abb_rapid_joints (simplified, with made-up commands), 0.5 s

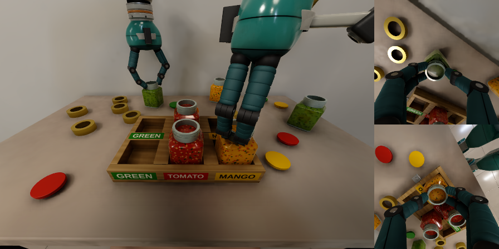R joints 102 51 -88 121 96 -75 -57, 349 -79 88, -2 0 -100, -83 56 2, 30, tips 0 -24 144, 12 24 146, -12 24 146. L joints 99 33 -88 54 -78 81 -21, 595 111 80, 0 0 -100, 48 -88 0, 31, tips 0 24 144, 12 -24 146, -12 -24 146. Torso joints 481. Base. Head 0 35. Camera 196 0 193, 82 0 -57, 0 -100 0
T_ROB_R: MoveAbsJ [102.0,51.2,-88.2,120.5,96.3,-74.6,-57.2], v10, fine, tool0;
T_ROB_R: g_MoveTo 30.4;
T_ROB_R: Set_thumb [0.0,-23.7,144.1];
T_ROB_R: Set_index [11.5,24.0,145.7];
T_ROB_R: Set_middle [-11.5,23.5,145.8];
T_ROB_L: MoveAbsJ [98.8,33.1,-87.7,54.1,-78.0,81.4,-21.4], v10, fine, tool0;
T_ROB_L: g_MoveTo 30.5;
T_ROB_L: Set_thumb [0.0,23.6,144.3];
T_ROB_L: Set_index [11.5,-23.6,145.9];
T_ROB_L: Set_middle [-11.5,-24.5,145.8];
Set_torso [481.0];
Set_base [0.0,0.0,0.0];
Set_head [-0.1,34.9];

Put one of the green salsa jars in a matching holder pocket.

T_ROB_R: MoveAbsJ [101.9,51.2,-88.2,120.5,96.1,-74.6,-57.6], v10, fine, tool0;
T_ROB_R: g_MoveTo 36.3;
T_ROB_R: Set_thumb [0.0,-27.6,144.3];
T_ROB_R: Set_index [11.5,27.4,145.9];
T_ROB_R: Set_middle [-11.5,26.9,146.0];
T_ROB_L: MoveAbsJ [103.0,42.1,-86.6,73.8,-76.8,83.2,-5.1], v200, fine, tool0;
T_ROB_L: g_MoveTo 15.6;
T_ROB_L: Set_thumb [0.0,-6.5,130.0];
T_ROB_L: Set_index [11.5,2.1,136.7];
T_ROB_L: Set_middle [-11.5,1.4,136.8];
